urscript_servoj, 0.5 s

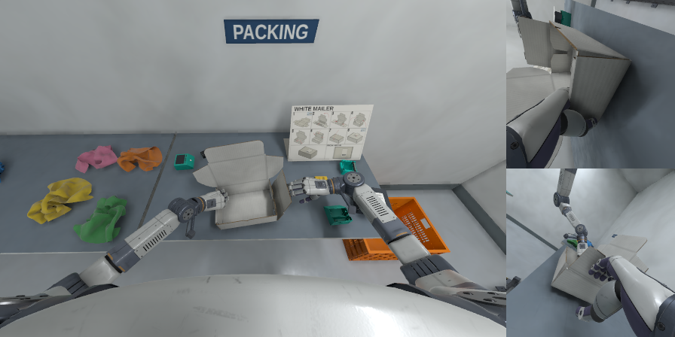R joints 12 37 -22 80 112 -75 -95, 447 -176 920, 1 57 -82, 2 82 57, 69, tips 15 5 124, 21 89 125, 4 89 125, -12 90 121, -27 91 109. L joints 5 37 -38 97 44 -29 -71, 487 165 830, 63 10 -77, -10 99 5, 4, tips 15 -45 123, 20 -65 124, 4 -64 125, -12 -62 121, -27 -65 109. Torso joints 853. Base. Head 0 53. Camera 123 0 1557, 60 0 -80, 0 -100 0
servoj([0.2162, 0.6387, -0.3863, 1.3940, 1.9582, -1.3114, -1.6529]) # right
rq_move(72) # right
set_thumb([0.015, 0.005, 0.124]) # right
set_index([0.021, 0.089, 0.125]) # right
set_middle([0.004, 0.089, 0.125]) # right
set_ring([-0.012, 0.090, 0.121]) # right
set_little([-0.027, 0.091, 0.109]) # right
servoj([0.0792, 0.6501, -0.6685, 1.7005, 0.7659, -0.5059, -1.2402]) # left
rq_move(244) # left
set_thumb([0.015, -0.045, 0.123]) # left
set_index([0.020, -0.065, 0.124]) # left
set_middle([0.004, -0.064, 0.125]) # left
set_ring([-0.012, -0.062, 0.121]) # left
set_little([-0.027, -0.065, 0.109]) # left
set_torso([0.853])
set_base([0.000, 0.000, 0.0000])
set_head([-0.0025, 0.9243])

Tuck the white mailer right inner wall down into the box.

servoj([0.2999, 0.6033, -0.5389, 1.5518, 1.7077, -1.1952, -1.3971]) # right
set_ring([-0.012, 0.089, 0.122]) # right
set_little([-0.028, 0.091, 0.109]) # right
servoj([0.0833, 0.6528, -0.6789, 1.6908, 0.7799, -0.4934, -1.2545]) # left
rq_move(255) # left
set_thumb([0.014, -0.065, 0.114]) # left
set_index([0.020, -0.057, 0.122]) # left
set_middle([0.004, -0.058, 0.122]) # left
set_ring([-0.012, -0.061, 0.120]) # left
set_little([-0.028, -0.065, 0.109]) # left
set_base([0.000, 0.000, -0.0002])
set_head([-0.0054, 0.9242])
